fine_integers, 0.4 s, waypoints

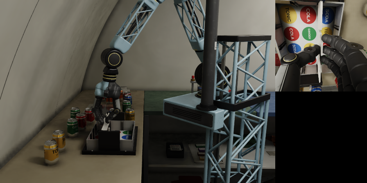R 272 506 965, 7 10 -99, 69 72 12, 0, tips 0 -12 175, 30 9 177, 0 10 178, -30 9 177. Base. Camera -753 1198 1362, 74 -64 -22, -65 -76 0
27161,50597,96479,11566,28876,1872,0,0,-1201,17507,3034,911,17747,0,1006,17767,-3034,864,17706,0,0,0

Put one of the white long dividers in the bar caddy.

27165,50566,93384,11750,29269,2203,0,0,-191,17097,3034,282,17509,0,126,17384,-3034,387,17523,7,0,-1
